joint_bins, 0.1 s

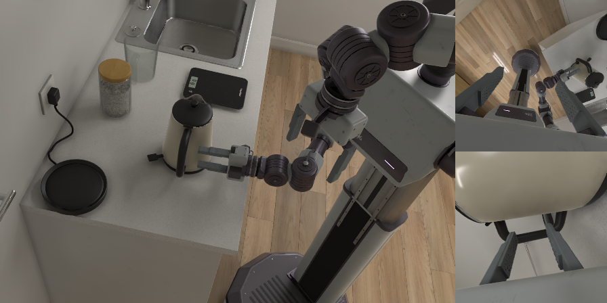R joints -28 6 -24 115 70 3 91, 342 -356 114, 70 -71 -7, -5 5 -100, 54. L joints 161 4 -123 105 -40 62 -162, 378 -2 522, 0 0 -100, 0 -100 0, 104. Torso joints 918. Camera 926 300 1163, -48 -45 -75, -80 59 16

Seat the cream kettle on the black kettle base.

132 130 133 124 124 124 131 132 128 128 128 128 128 128 128 255 129
